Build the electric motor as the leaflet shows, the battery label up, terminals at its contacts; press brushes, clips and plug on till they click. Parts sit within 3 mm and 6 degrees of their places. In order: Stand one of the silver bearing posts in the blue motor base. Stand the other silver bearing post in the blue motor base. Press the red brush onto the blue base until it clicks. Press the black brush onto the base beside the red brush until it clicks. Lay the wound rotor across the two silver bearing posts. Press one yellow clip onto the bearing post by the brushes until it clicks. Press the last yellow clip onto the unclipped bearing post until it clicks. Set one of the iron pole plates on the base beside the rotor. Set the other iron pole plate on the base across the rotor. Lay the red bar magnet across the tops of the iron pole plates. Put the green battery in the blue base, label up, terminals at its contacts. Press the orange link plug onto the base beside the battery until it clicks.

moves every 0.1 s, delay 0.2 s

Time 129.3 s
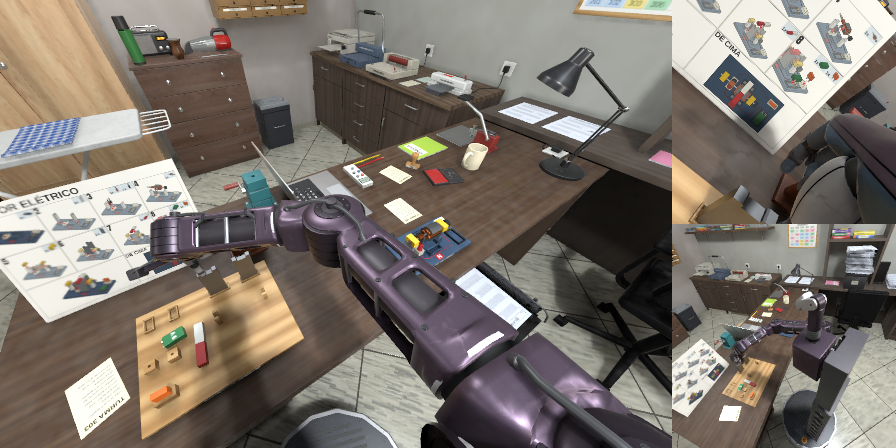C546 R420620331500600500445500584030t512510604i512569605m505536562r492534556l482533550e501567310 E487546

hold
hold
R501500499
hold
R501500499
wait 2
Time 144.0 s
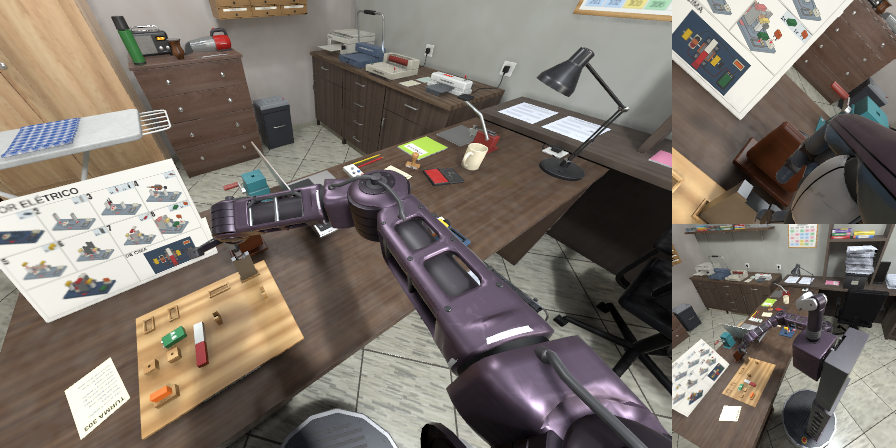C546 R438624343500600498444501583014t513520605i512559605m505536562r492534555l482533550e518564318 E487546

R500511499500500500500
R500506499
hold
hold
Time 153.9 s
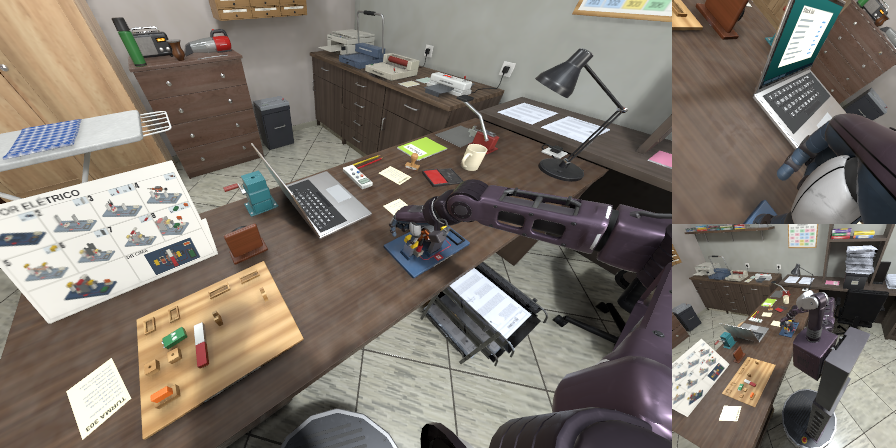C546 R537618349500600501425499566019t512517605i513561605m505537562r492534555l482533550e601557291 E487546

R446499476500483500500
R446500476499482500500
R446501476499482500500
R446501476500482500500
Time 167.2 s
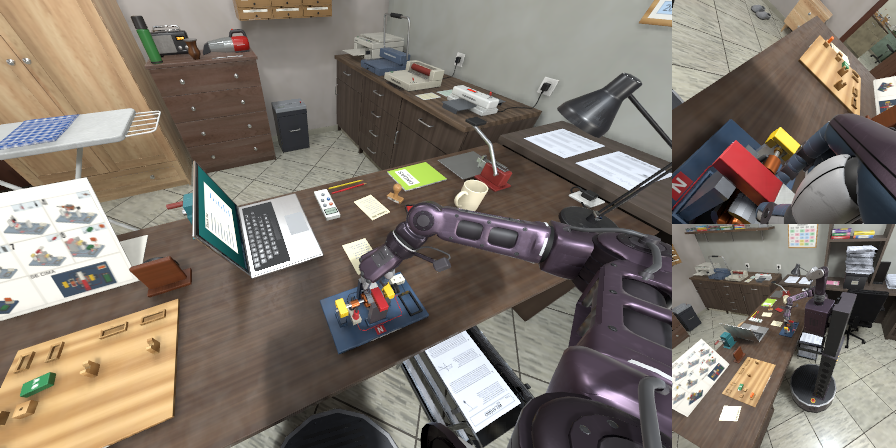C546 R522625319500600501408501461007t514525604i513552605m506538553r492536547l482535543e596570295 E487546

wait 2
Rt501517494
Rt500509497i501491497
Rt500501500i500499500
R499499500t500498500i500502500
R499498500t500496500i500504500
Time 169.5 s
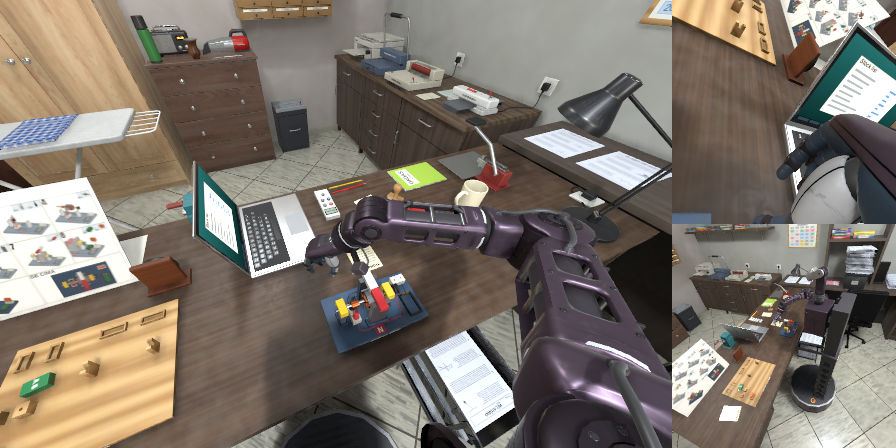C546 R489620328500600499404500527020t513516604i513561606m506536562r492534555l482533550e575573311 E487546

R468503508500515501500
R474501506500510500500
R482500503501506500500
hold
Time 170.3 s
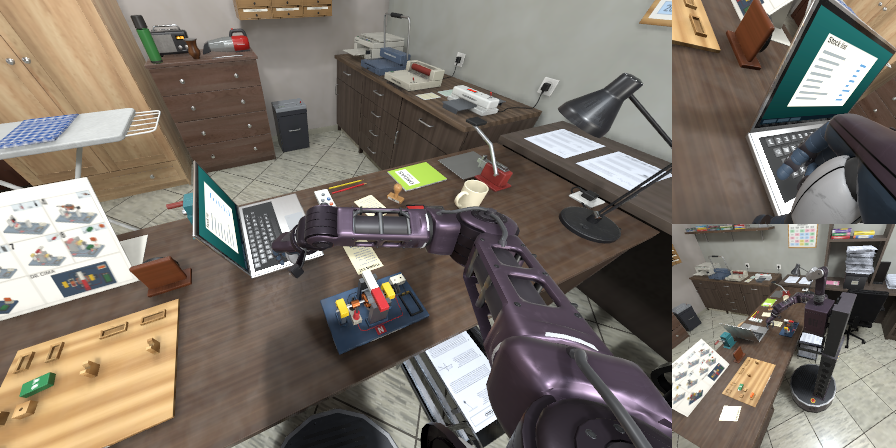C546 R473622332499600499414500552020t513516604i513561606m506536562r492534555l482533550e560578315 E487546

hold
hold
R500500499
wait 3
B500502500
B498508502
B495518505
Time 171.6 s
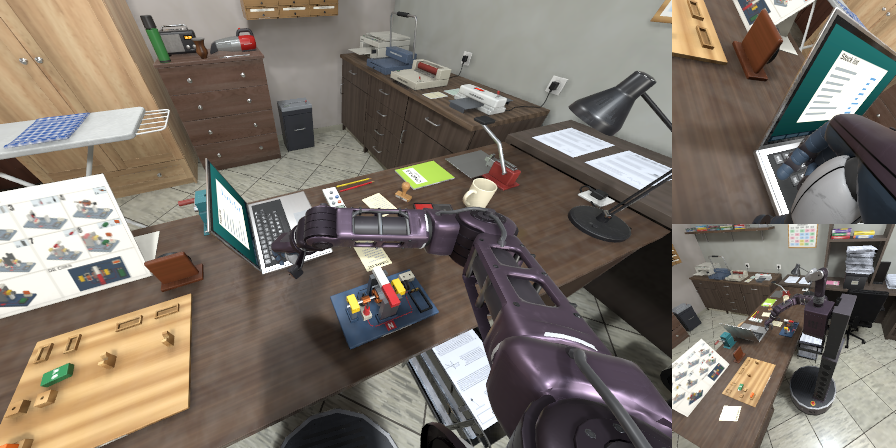C546 R472622331499600499414500552020t513516604i513561606m506536562r492533555l482533550e559578315 E487546

B485560516
B483564517
B482568519
B482569519
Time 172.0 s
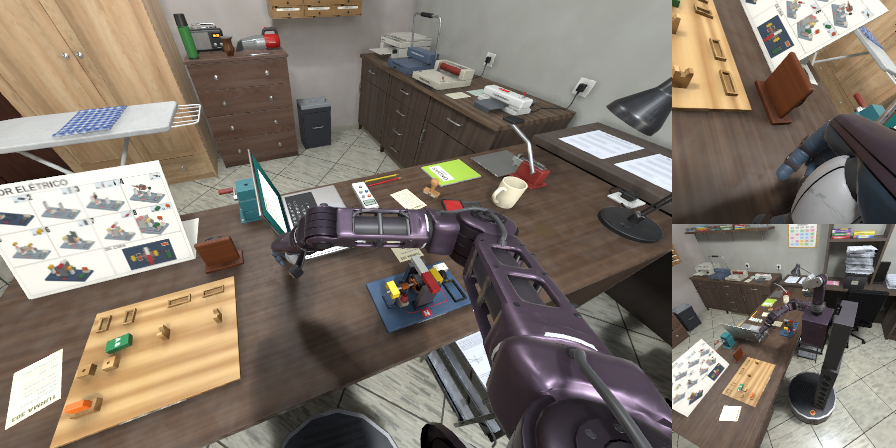C546 R472622331499600499414500552020t513516604i513561606m506536562r492534555l482533550e564578316 E487546

B482568519
B482567518
B484563518
B486558516
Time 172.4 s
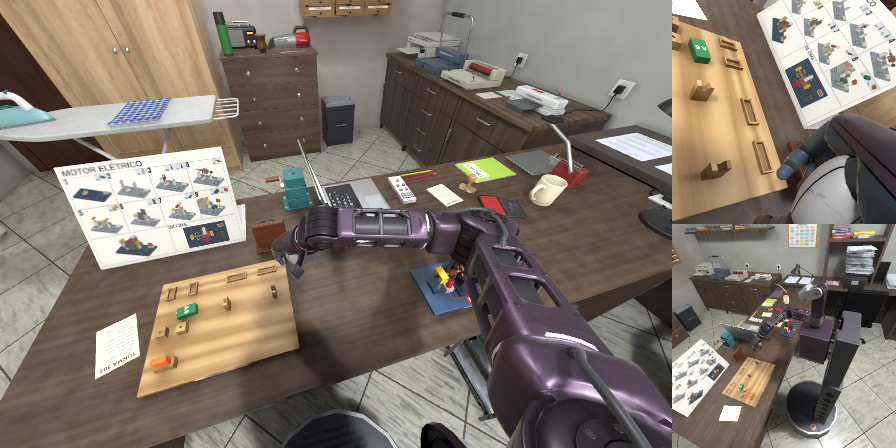C546 R473622332499600499414500552020t513516604i513561606m506536562r492534555l482533550e561578315 E487546

B487551514
B489543512
B491535510
B494525507
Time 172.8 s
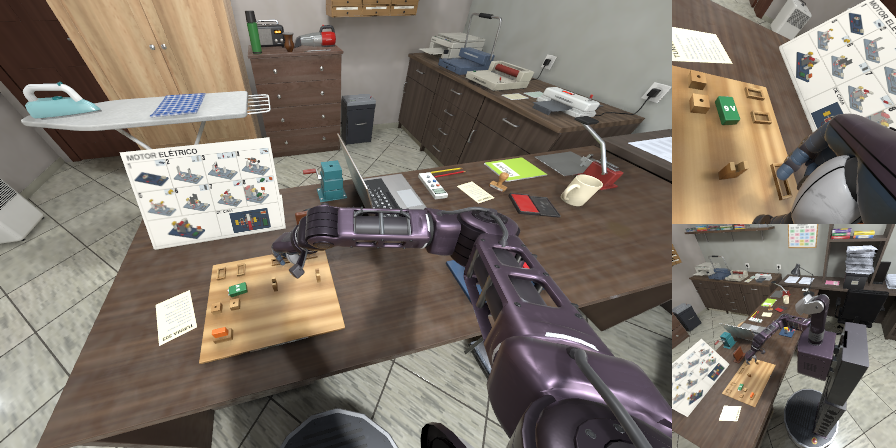C546 R473622332499600499414500552020t513516604i513561606m506536562r492534555l482533550e561578315 E487546

B496514504
hold
hold
hold
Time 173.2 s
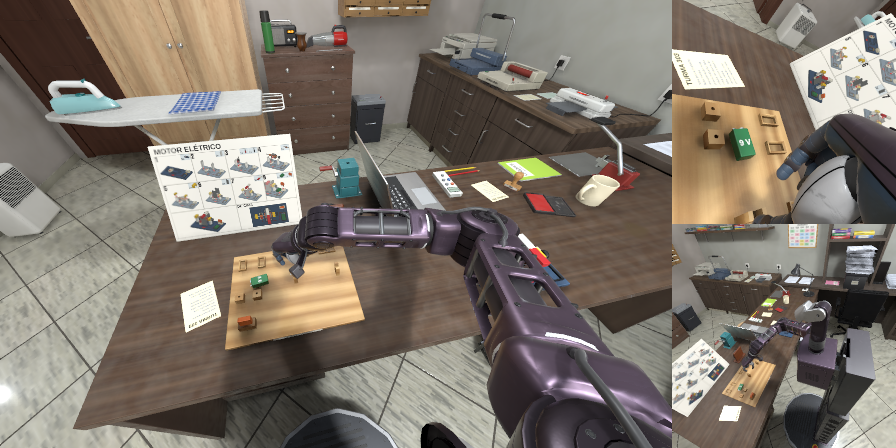C546 R473622332499600499414500552020t513516604i513561606m506536562r492533555l482533550e561578316 E487546

hold
hold
hold
hold
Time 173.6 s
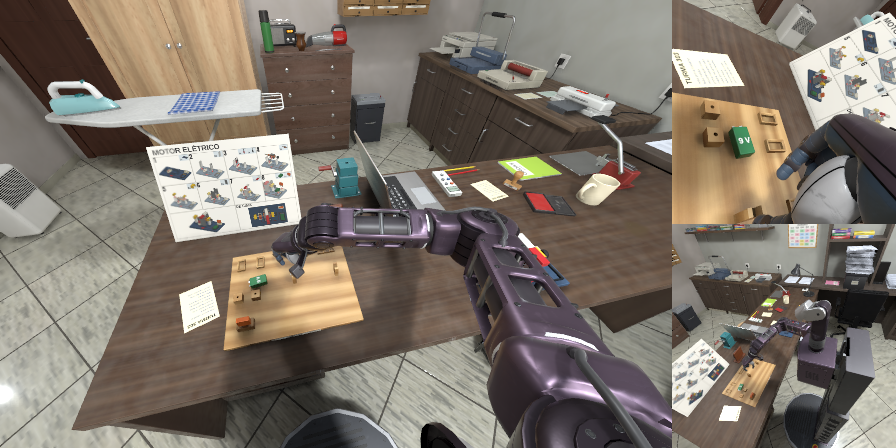C546 R473622332499600499414500552020t513516604i513561606m506536562r492533555l482533550e561578315 E487546

R493502501500503500500
R486505503500507500500
R480507504500511500500
R477508505501514500500
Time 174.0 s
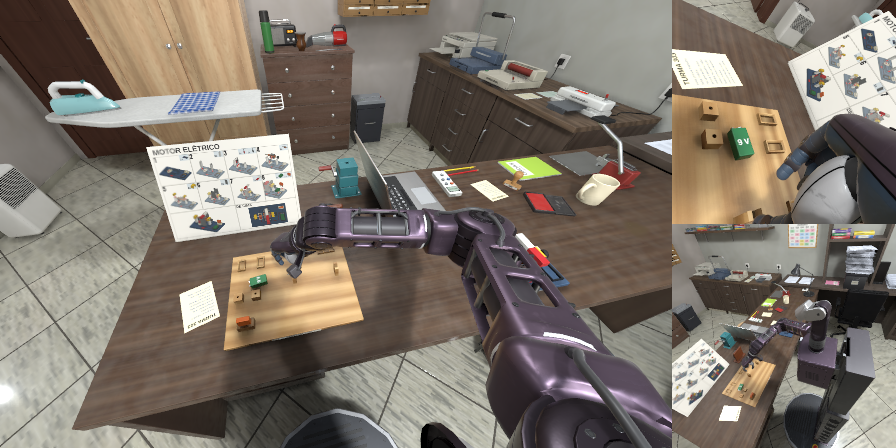C546 R470623332499600499417500555020t513516604i513561606m506536562r492533555l482533550e558579316 E487546

R476507506501517500500
R475507506501519499500
R475507505500520499500e465503502
R476508505500520500500e465496503
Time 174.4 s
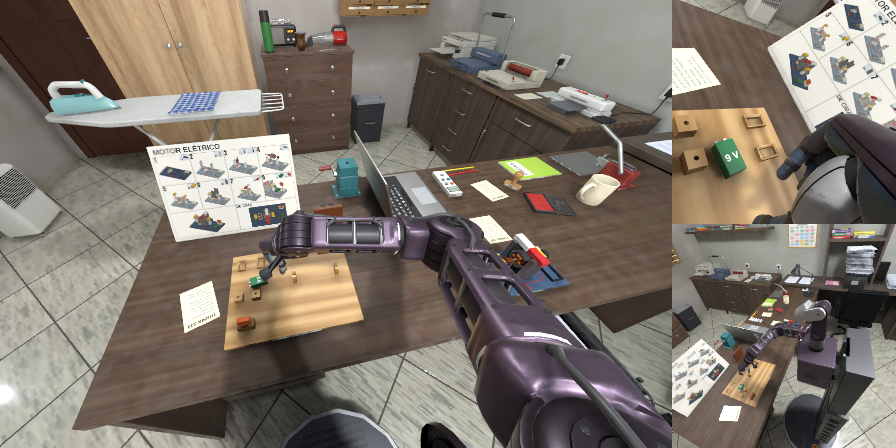C546 R461626335499600499431500572020t513516604i513561606m506536562r492533555l482533550e546583316 E487546

R476509506501520500500e464493502
R477512505501519500500e463496499
R480516504501517500500e467496498
R486520502500513500500e473498497
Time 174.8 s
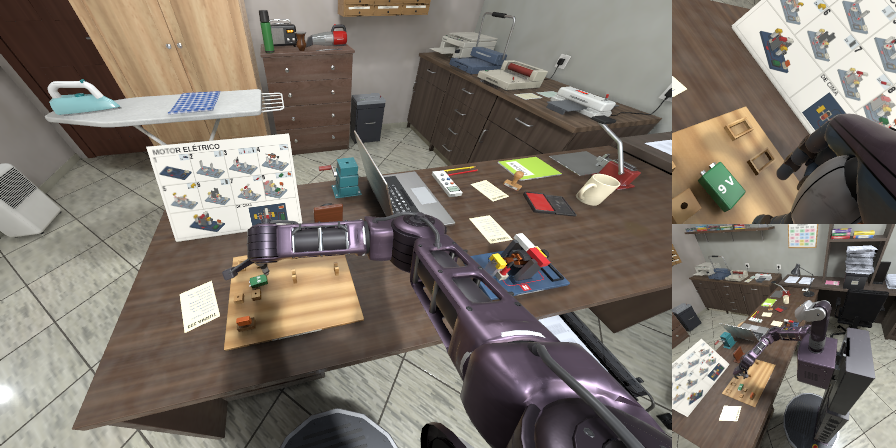C546 R452630337499600499453500588020t513516604i513561606m506536562r492533555l482533550e532582317 E487546

R492520501501508500500e482497498
R497516500e490497499
R499510500e496497500
hold
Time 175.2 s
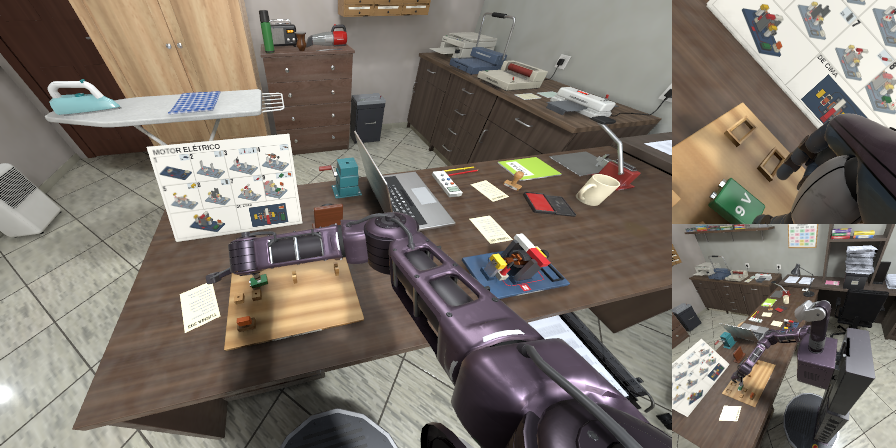C546 R448638338500600500465500594020t513516604i513561606m506536562r492533555l482533550e524581316 E487546

hold
R500499498
hold
hold
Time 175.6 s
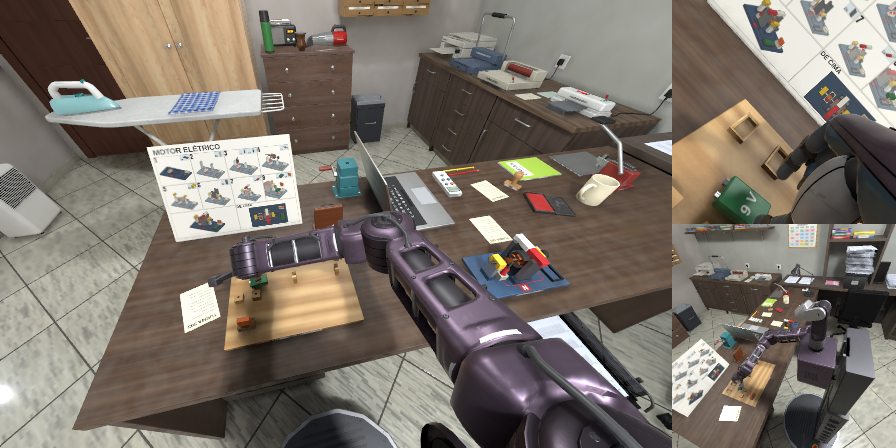C546 R448639338499600500465500594020t513516604i513561606m506536562r492533555l482533550e524580316 E487546

R500505499
R500512499499500499500
R500516499
R500516499
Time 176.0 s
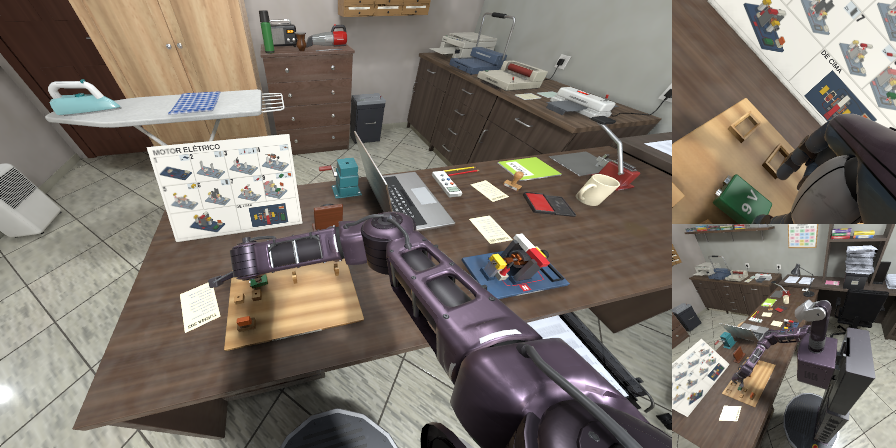C546 R448641338500600500465500594020t513516604i513561606m506536562r492533555l482533550e523582315 E487546

R500515499
R500512499
R500507499
hold
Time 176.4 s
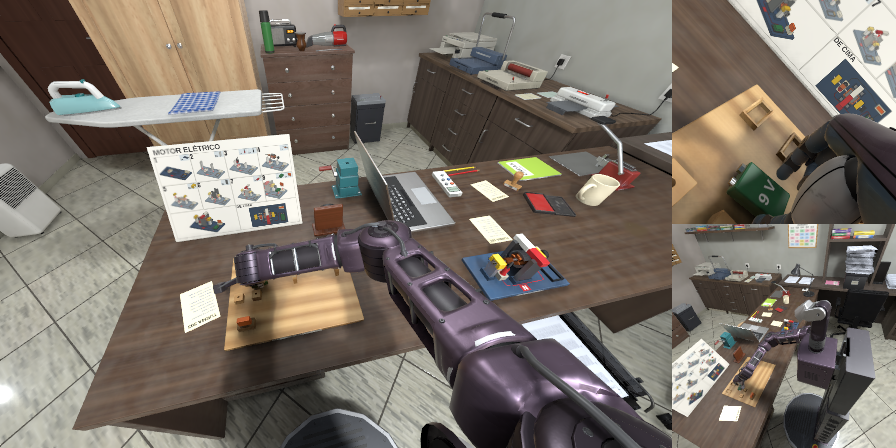C546 R448647338500600499465501594020t513516604i513561606m506536562r492533555l482533550e522585314 E487546

hold
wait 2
Rt500505500i500494500
hold
Rt500505500i500493500
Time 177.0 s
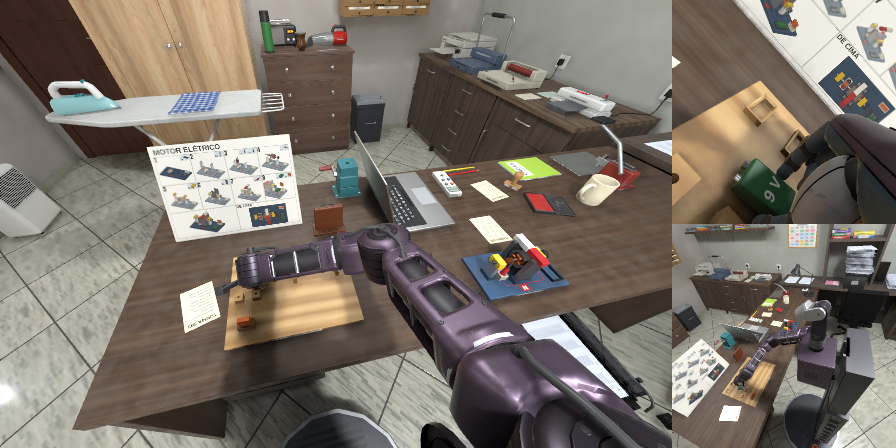C546 R448648338500600499465501594019t513517605i513561606m506536562r492533555l482533550e523585313 E487546

Rt500505500i500493500
Rt500503499i500495498
Rt500509498i501490497m500500498r500501499l500500499
Rt501515496i502485495m500500497r500500497l500500498
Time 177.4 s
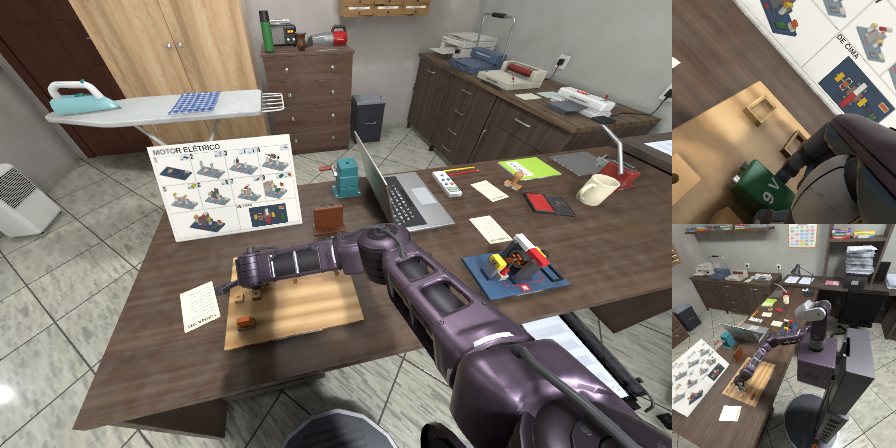C546 R448648338500600499465501594013t513520605i513556606m506536562r492533555l482533550e523585314 E487546

Rt501516495
R500498499t501517495i502485495m500500497l501500498
R500491499t501516496m500500497r500500498l501500498
R501481500500501500500i503484495r500500498
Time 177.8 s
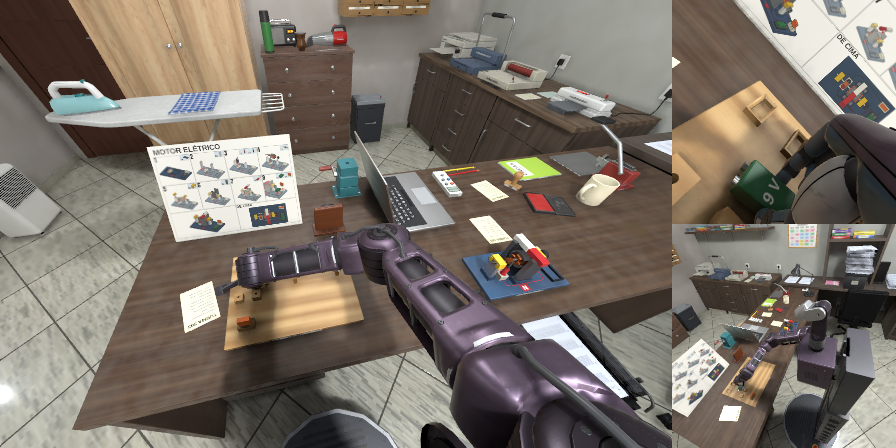C546 R448648338500600499465501594011t513521604i512555605m506536559r492534553l482533548e523585314 E487546

R507471501500502500500m500500497r500500498l500500498e510482509
R517466503500502500500e517472513
R531468506500503500500m500500497r499500498l500500498e528468514
R543474509500504500500e536463513
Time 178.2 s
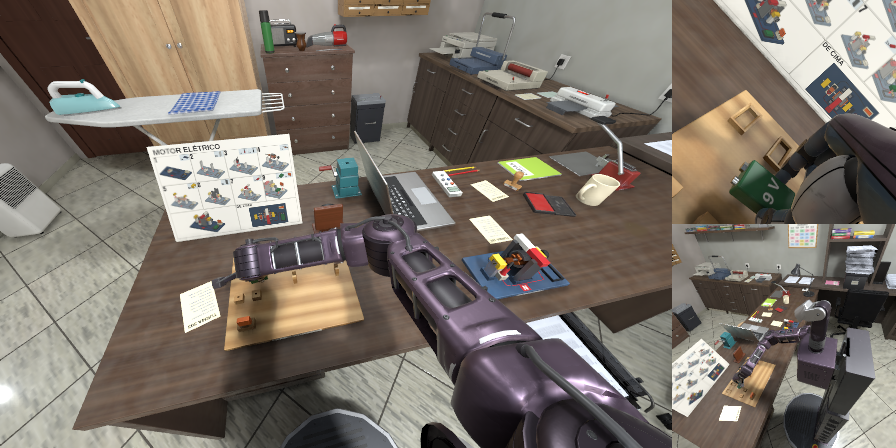C546 R452638339500600499467501594011t512521604i513555606m506537556r492533550l483533545e526579317 E487546

R550482511500505500500e540462510
R553488511500506499500m500501499r500501499l500501499e543470505
R554494511499506499500e545482500
R554498511499506499500e547491496
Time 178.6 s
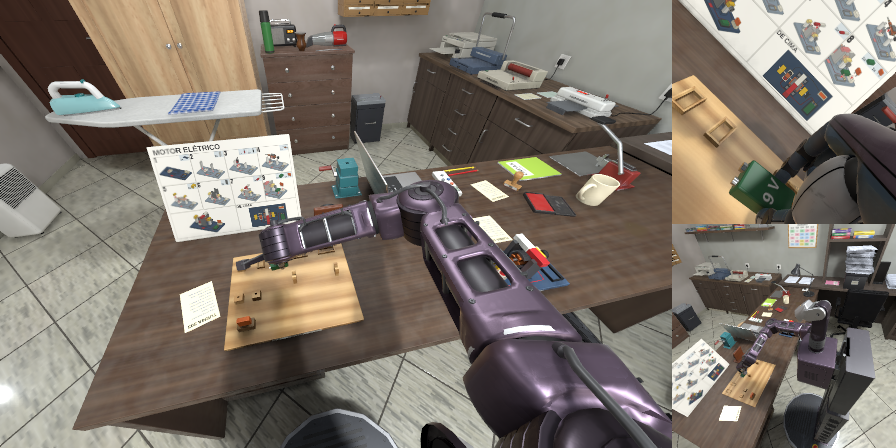C546 R470630343500600500473500596011t512521604i513555606m506537554r492533549l482533544e542566321 E487546

R554502511500505500500e546494493
R552504511500505500500t502516496r500501499l500501499
R546505510500504500500
R539507508500503499500
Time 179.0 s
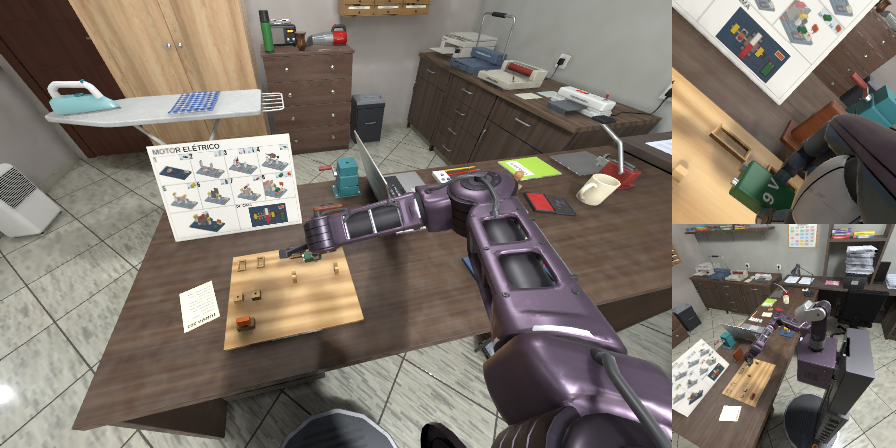C546 R492630349500600500480500598012t512521604i513555606m506537553r492534548l482534543e560562318 E487546

R528506505
R518505503500501499500
R509502501r500501499
hold
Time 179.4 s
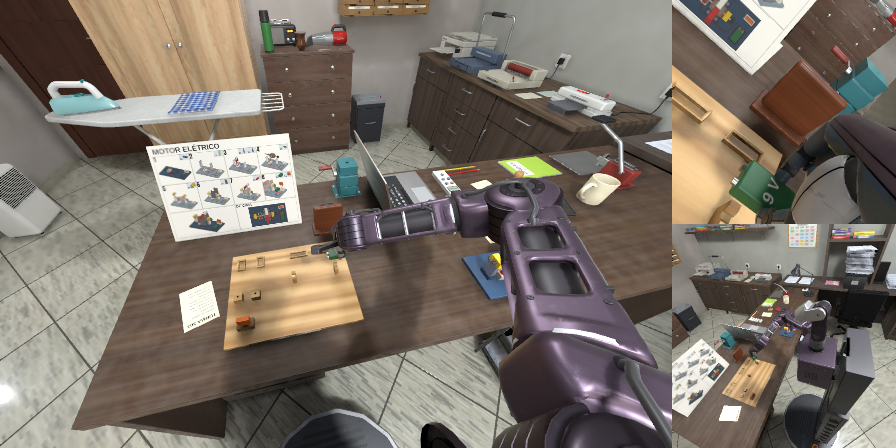C546 R504633351500600500483501599012t512521604i513555606m506537553r492535547l482535543e570563315 E487546

hold
hold
B501499496
B505498484
B510496466
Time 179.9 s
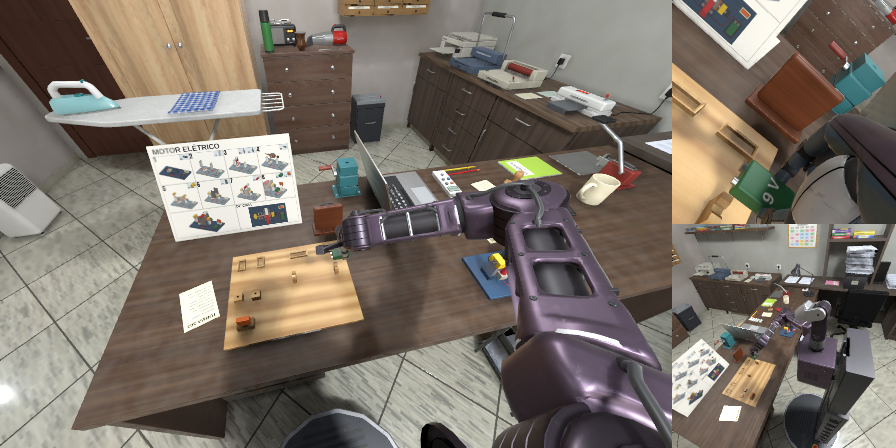C546 R505633352501600499483501599012t513521604i513555606m506537553r492536547l482535543e571563315 E487546

B515495450
R500500501 B518493439
Rt503516496 B520492432
B520491430
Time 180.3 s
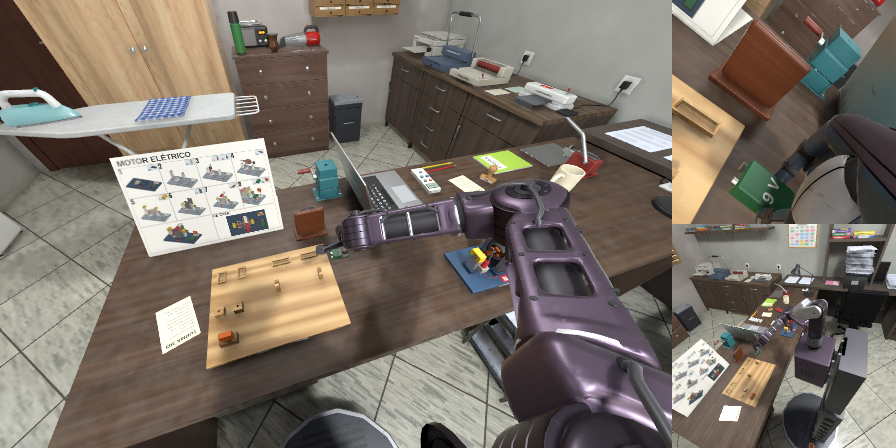C546 R505633352501600500483501599012t513521604i513555606m506537553r492536547l482535543e571563315 E487546

B518492435
B515494446
B511496459
B507497477
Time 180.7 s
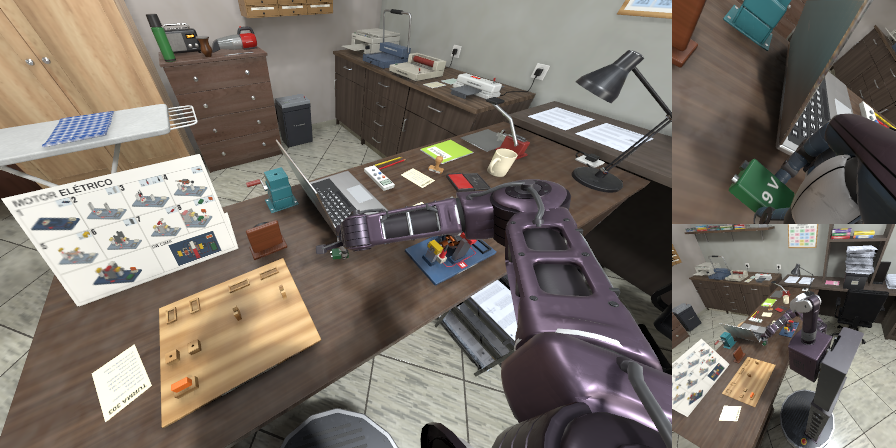C546 R505633351500600499483501599012t514521605i513555606m506537553r492536547l482535543e570563314 E487546

R498499498500500500500
R499499499
hold
hold
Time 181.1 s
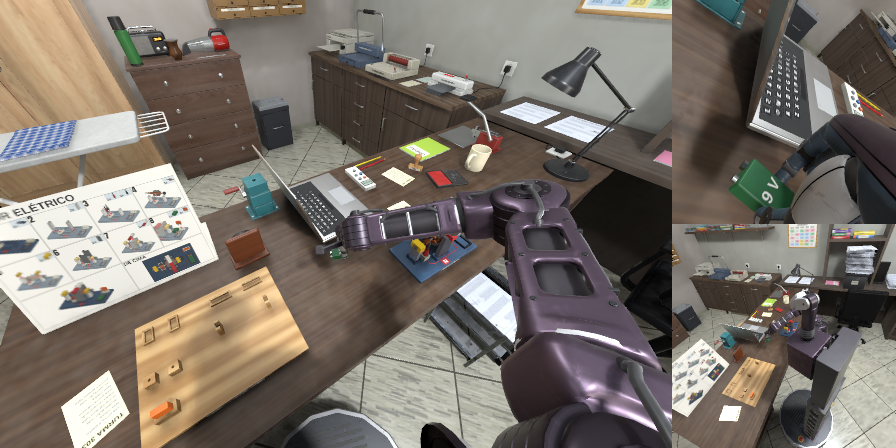C546 R505633351500600499483501599012t514521605i513555606m506537553r492536547l482535543e570563314 E487546

hold
R509497502500502500500
R519494504501504500500
R532489508501507499500
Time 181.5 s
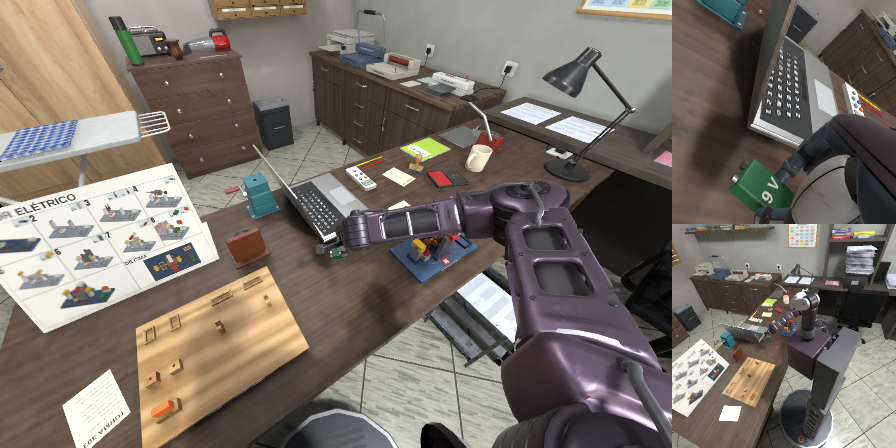C546 R506633352500600499484501599012t514521605i513555606m506537553r492536547l482535543e571563314 E487546

R541486511501509498500
R548483513501513498500e526488485
R551481513500516498500e527487483
R554479514499518499500e526487482
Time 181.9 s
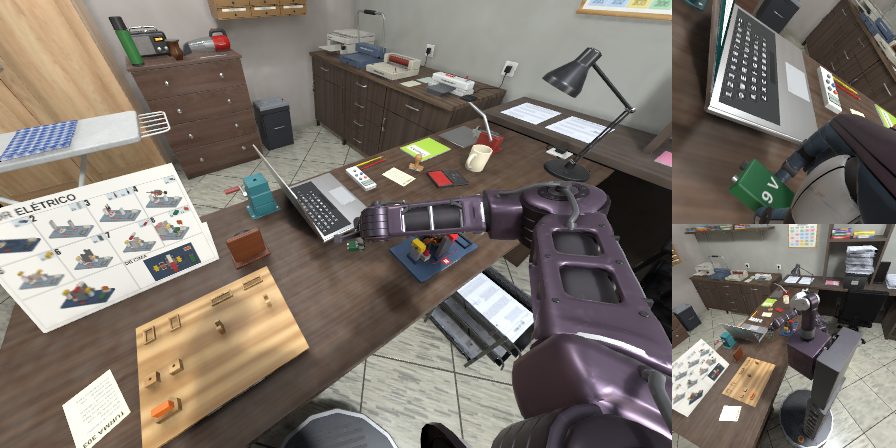C546 R521628357502600500497500600012t514521605i513555606m506537553r492536547l482535543e581560309 E487546

R553479514498519499500e523489484
R555480514498520499500e518490484
R554482513498520499500
R556485513498520499500
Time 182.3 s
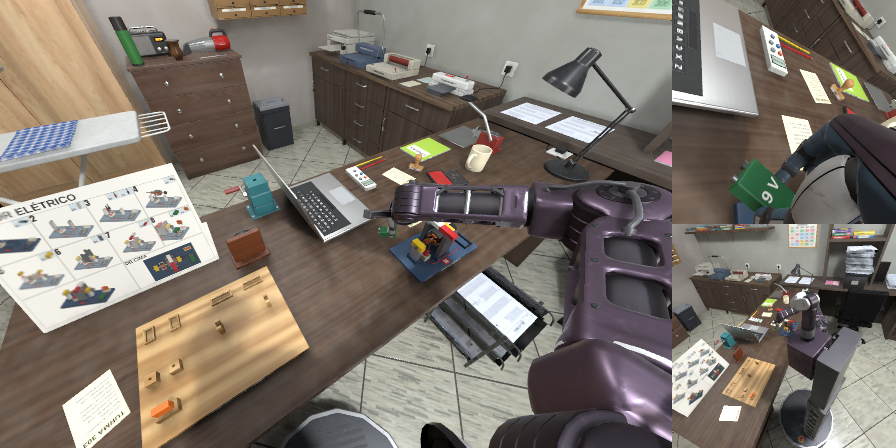C546 R543620363503600498522502597012t514521605i513555606m506537553r492536547l482535543e590555303 E487546

R556487513499520500500
R556490514500519500500
R557492514501519499500
R557498514501518499500t500516495e504499495
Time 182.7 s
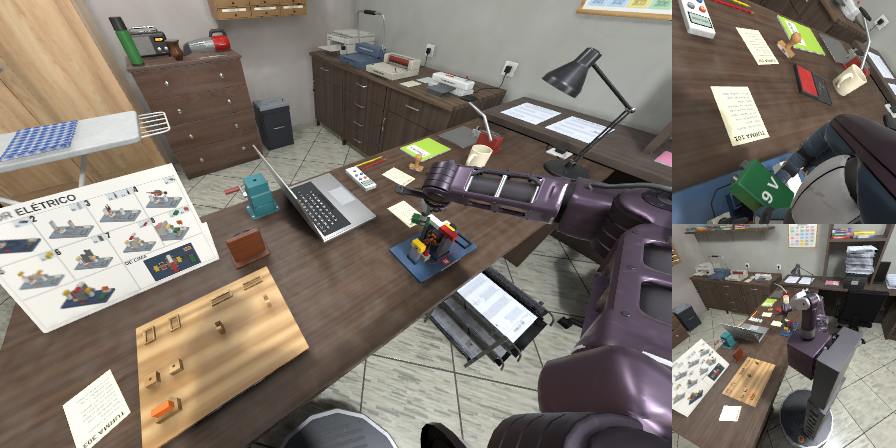C546 R563615368501600495545504589012t514521605i513555606m506537553r492536547l482535543e594554298 E487546

R557502514502518499500e502500497
R554510513504517499500e500504500
R552520511504517499500
R543533507503516499500
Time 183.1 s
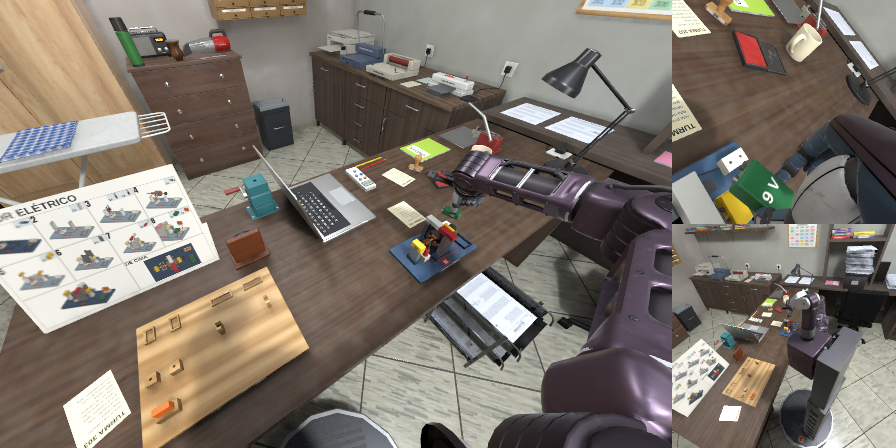C546 R589616375501600497568502573012t513522604i513555606m506537553r492536547l482535543e596555296 E487546

R533544503502516500500
R517548499502513500500
R505545496501510500500
R499536496
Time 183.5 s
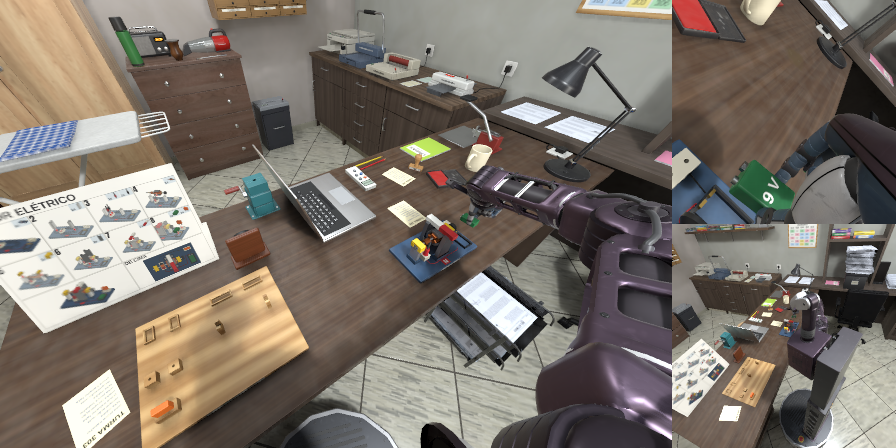C546 R603629377500600499581501558012t513522604i513555606m506537553r492536547l482535543e594560299 E487546

R498524497500502499500
R498511499
R499503499
hold
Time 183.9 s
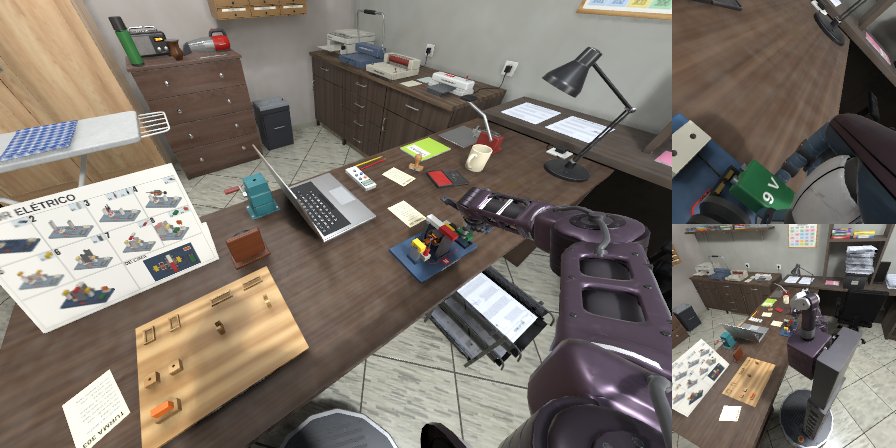C546 R603642376500600499585500553012t513522604i513555606m506537553r492536547l482535543e589568302 E487546

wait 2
Rt502515496
hold
R498498499
hold
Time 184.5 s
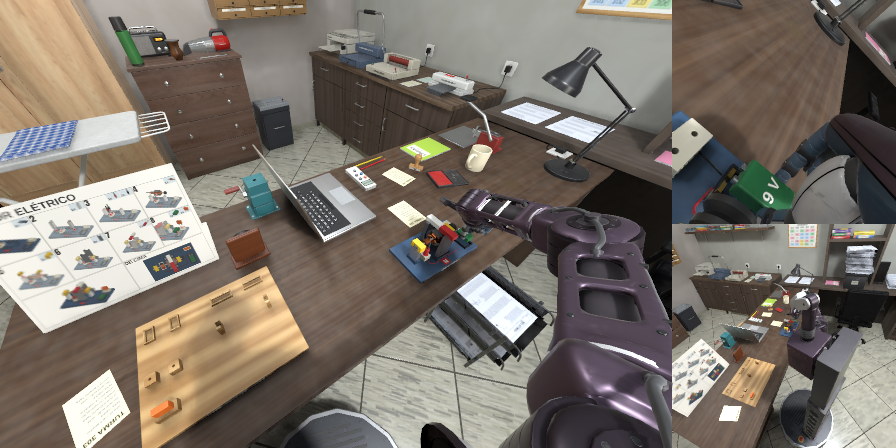C546 R603643376500600500585500553012t513522604i513555606m506537553r492536547l482535543e589568302 E487546

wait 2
R500500499
R499501498
R498503497
R498504496501499501500
